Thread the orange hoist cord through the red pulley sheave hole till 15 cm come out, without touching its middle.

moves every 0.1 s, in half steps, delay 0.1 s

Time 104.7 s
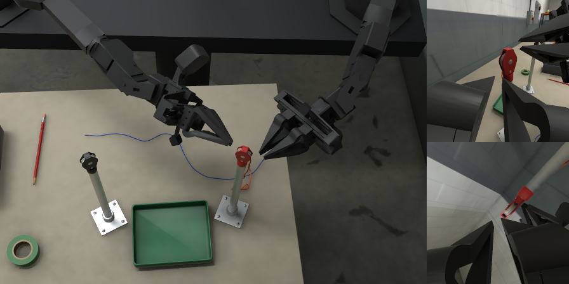C563 R518717357580484442547577543012 L534730353424521439445530578011

hold
hold
hold
hold
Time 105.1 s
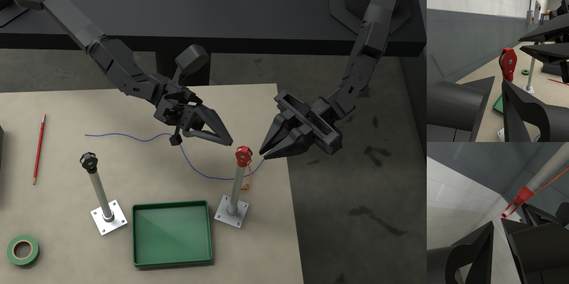C563 R518717357580484442547577543012 L534730353424521439445530578011

hold
hold
hold
hold
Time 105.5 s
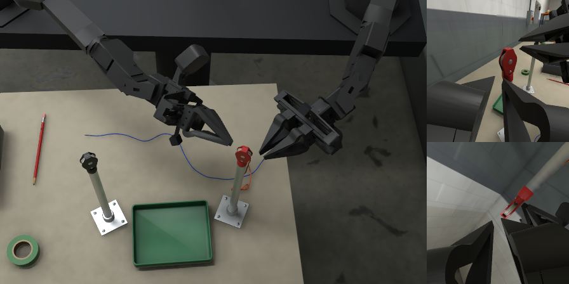C563 R518717357580484442547577543012 L534730353424521439445530578011

hold
hold
hold
hold
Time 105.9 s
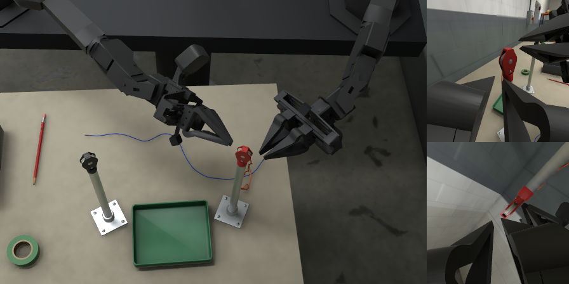C563 R518717357580484442547577543012 L534730353424521439445530578011

hold
hold
hold
hold
